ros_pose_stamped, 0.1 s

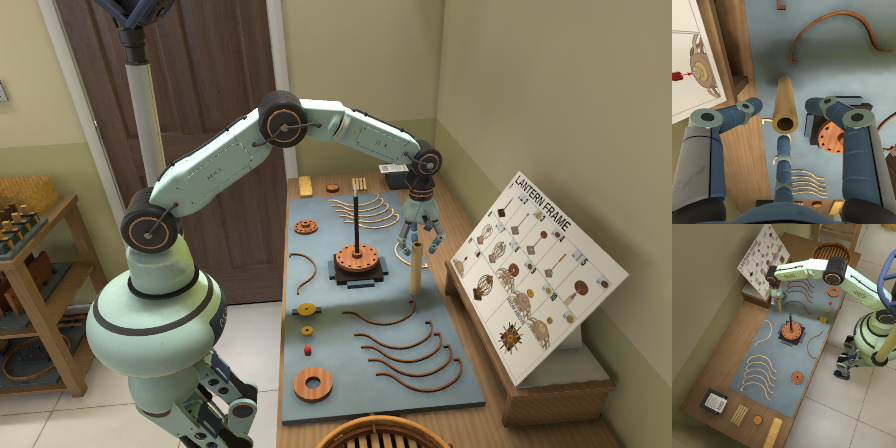R 621 79 177, 0 -1 -100, -87 49 0, 56, tips 0 -36 147, 31 18 147, -31 18 147. Base. Camera 377 -892 851, 2 86 -52, 100 -6 -5
pose: {position: {x: 0.6208, y: 0.0793, z: 0.1766}, orientation: {x: 0.507, y: -0.862, z: 0.003, w: 0.001}}
gripper: {position: 0.0560}
thumb: {thumb_x: 0.0000, thumb_y: -0.0364, thumb_z: 0.1470}
index: {index_x: 0.0311, index_y: 0.0178, index_z: 0.1465}
middle: {middle_x: -0.0310, middle_y: 0.0177, middle_z: 0.1467}
base: {forward: 0.0000, left: 0.0000, turn_left: 0.000}

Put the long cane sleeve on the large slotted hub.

pose: {position: {x: 0.6205, y: 0.0790, z: 0.1765}, orientation: {x: 0.507, y: -0.862, z: 0.003, w: 0.000}}
gripper: {position: 0.0544}
thumb: {thumb_x: 0.0000, thumb_y: -0.0329, thumb_z: 0.1471}
index: {index_x: 0.0287, index_y: 0.0163, index_z: 0.1465}
middle: {middle_x: -0.0287, middle_y: 0.0162, middle_z: 0.1467}
base: {forward: -0.0002, left: -0.0001, turn_left: 0.000}
